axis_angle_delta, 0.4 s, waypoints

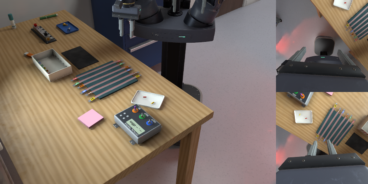R 495 -166 1042, 13 -3 -99, -6 -100 2, 33. L 368 84 1111, 0 0 -100, 0 -100 0, 110. Camera 1536 107 1597, -75 -17 -63, -20 98 -3

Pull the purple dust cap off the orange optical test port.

right position: 14.5 5.0 -5.2; rotation: -0.10 -0.93 -0.36 14.1; gripper: 1.8
left position: 0.0 0.0 0.0
